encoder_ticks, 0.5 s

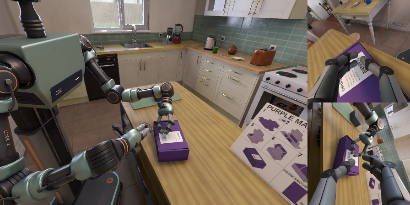R joints 2 23 119 79 -71 -26, 490 -116 1051, 39 85 -35, 48 14 87, 16, tips 0 -17 146, 12 16 147, -12 16 146. L joints 30 -6 76 50 -99 -17, 564 -1 963, -2 -82 -58, -86 31 -40, 4, tips 0 11 145, 12 -10 147, -12 -10 146. Torso joints 753. Base. Camera 555 -568 1473, -7 85 -52, 99 10 3
2072,2314,3401,2946,1243,1755,16,0,-17,146,12,16,147,-12,16,146,2392,1977,2907,2620,921,1859,4,0,11,145,12,-10,147,-12,-10,146,753,0,0,2048

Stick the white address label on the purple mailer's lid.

2067,2337,3404,2965,1256,1756,65,0,-43,146,12,42,147,-12,42,147,2402,2049,2972,2701,866,1911,57,0,40,146,12,-39,147,-12,-39,146,753,0,0,2048
